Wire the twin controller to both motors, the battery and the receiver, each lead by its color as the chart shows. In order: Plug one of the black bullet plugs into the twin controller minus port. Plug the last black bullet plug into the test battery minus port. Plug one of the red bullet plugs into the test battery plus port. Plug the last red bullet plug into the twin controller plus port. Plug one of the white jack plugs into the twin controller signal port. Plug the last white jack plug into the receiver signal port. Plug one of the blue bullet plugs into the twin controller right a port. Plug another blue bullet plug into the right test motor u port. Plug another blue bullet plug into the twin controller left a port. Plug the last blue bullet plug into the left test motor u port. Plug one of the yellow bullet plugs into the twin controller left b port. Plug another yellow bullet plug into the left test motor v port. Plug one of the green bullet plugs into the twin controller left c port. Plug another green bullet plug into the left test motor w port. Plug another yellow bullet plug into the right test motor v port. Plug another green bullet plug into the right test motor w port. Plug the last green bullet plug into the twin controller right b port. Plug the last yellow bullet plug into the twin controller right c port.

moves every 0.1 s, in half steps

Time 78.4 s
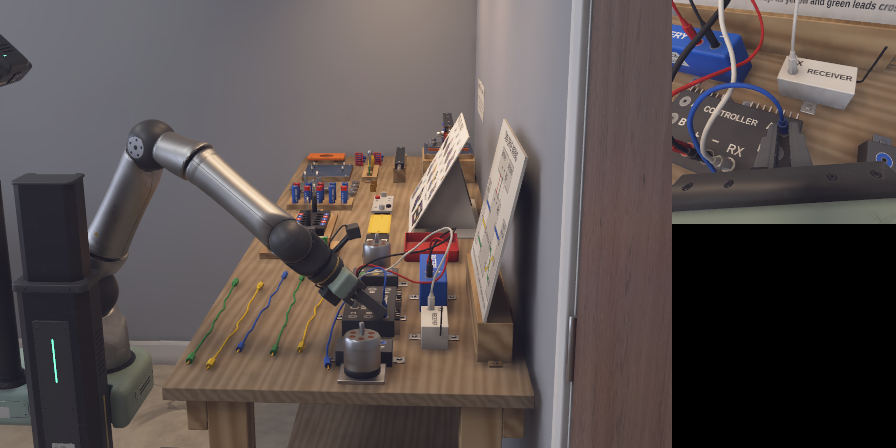C515 R520659667571567522528501404011e410583700

R500498502500500504500
R500496502
hold
hold
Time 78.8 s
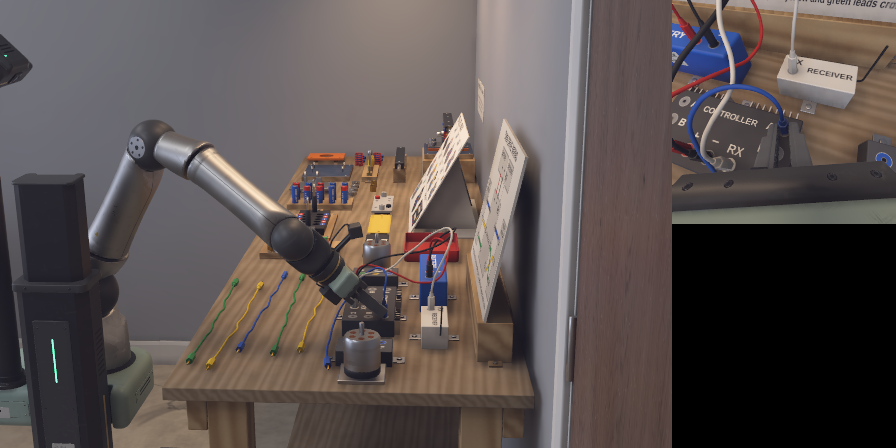C515 R520659667570568522528502404011e410583700

R498496502500498498510
hold
hold
hold
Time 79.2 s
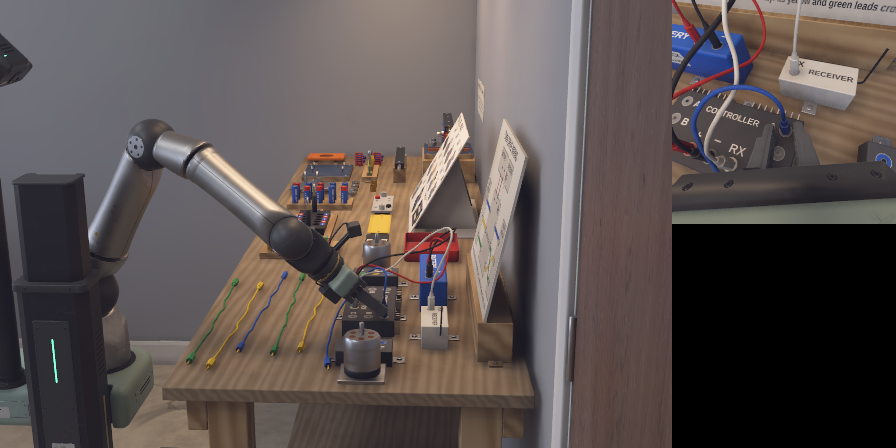C515 R520658667570568522529501404021e410583700

R492494494
R476480489500502502500
R468474485494498506500
R472480489482488515500
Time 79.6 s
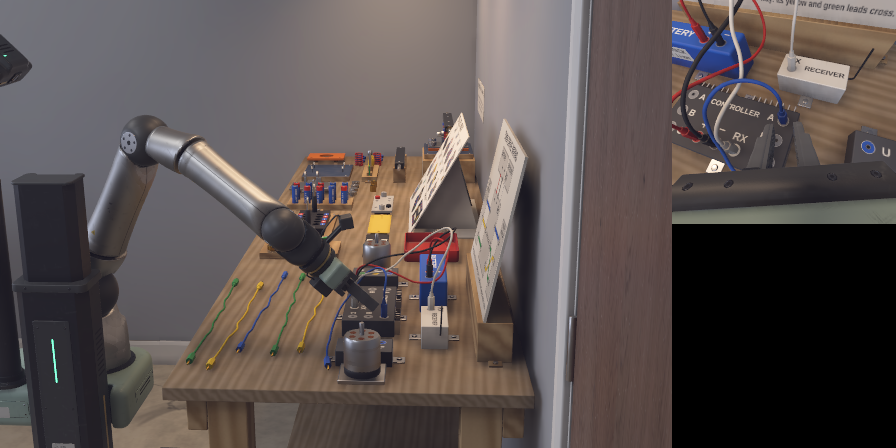C515 R515654665567571521531499405021e407581702

R476486487473480523507
R475482483467474527500
R471484479463472529500
R471488475461472531500
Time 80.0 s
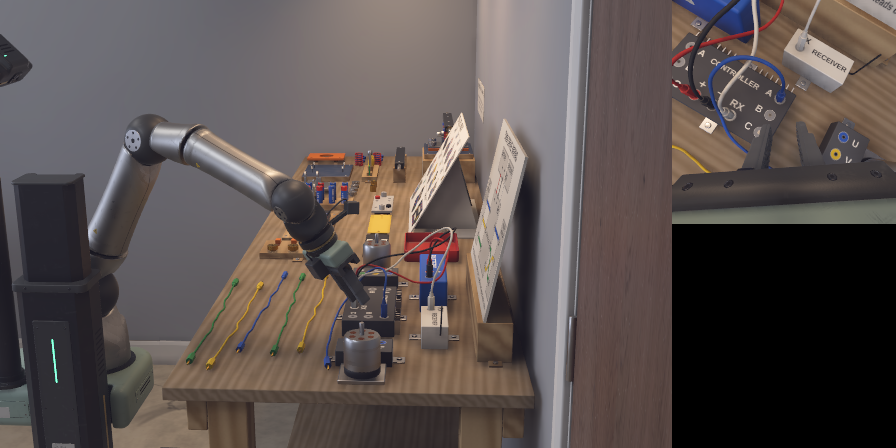C515 R509651661548587511551483415028e408581705

R471490473459472531500
R473494471459472531500
R473496469461472531500
R475498467461472531500
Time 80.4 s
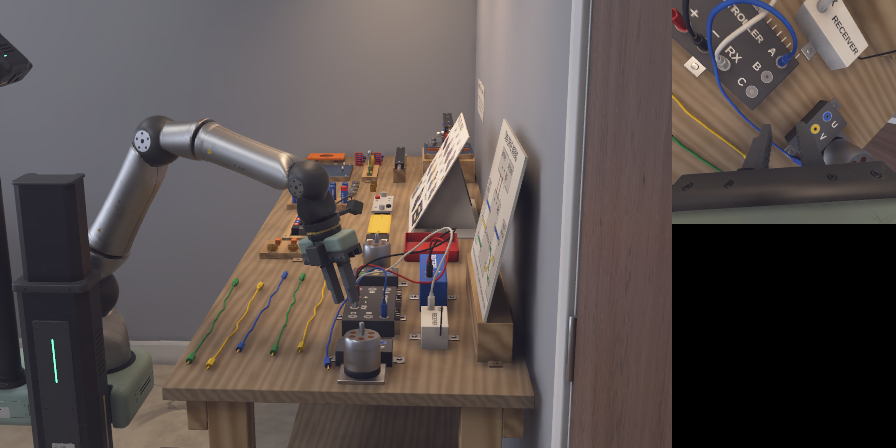C515 R503650653526596491572474436028e412582708

R475500469459472531500
R475500469459472531500
R475500469461472531500
R473500467461472531500
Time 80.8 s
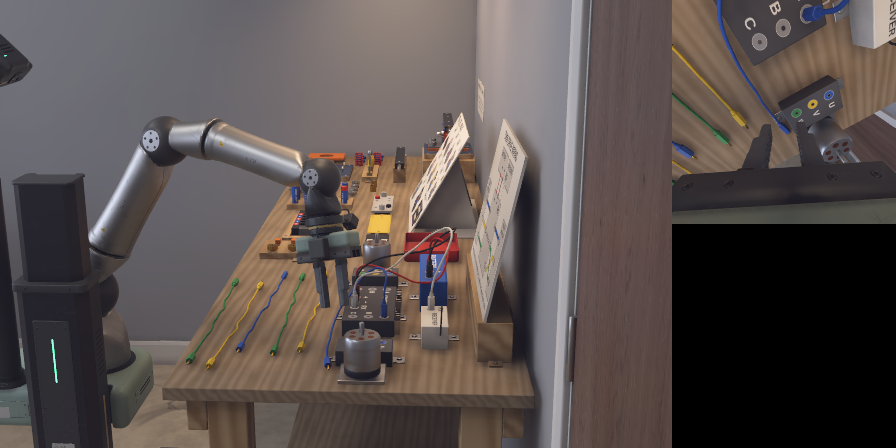C515 R497649646508593465589477461028e415583712

R473504469459470531500
R475504469459472531500
R477508471461474529500
R481512475465474527500
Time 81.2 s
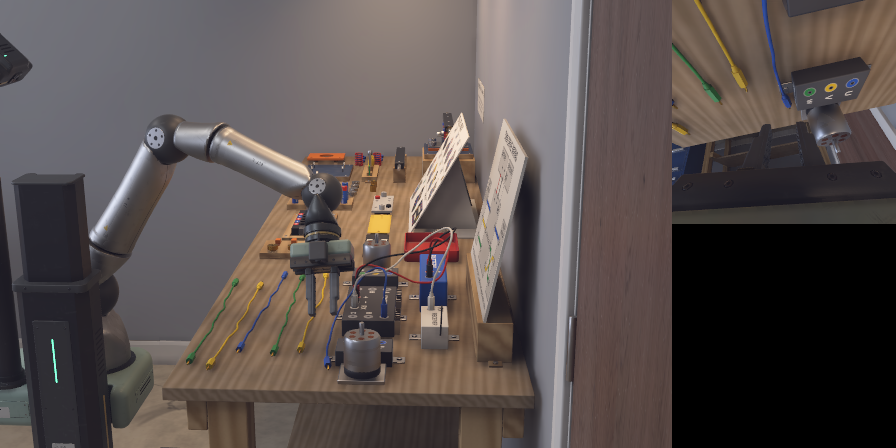C515 R492651639499579439599491487028e415583717

R483516480473480521500
R490524486482488515500
R496520494490494508500
R498510498
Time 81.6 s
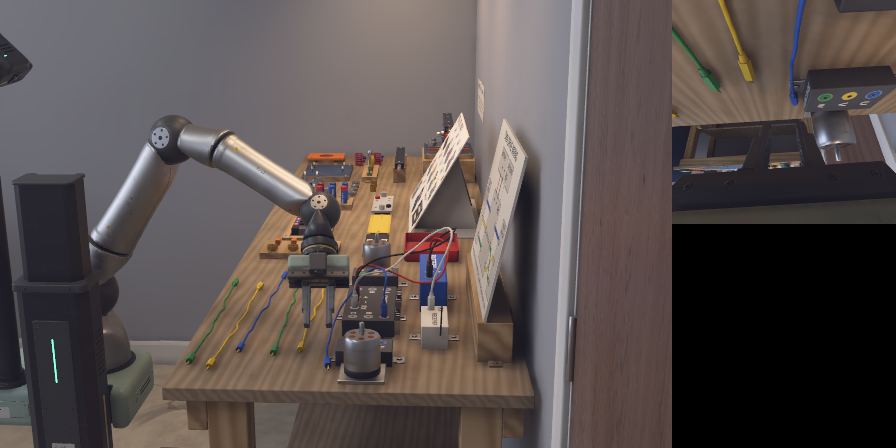C515 R490655637497571430600500496028e417584720

hold
hold
hold
R513514520504500500488
R523530537510500500500
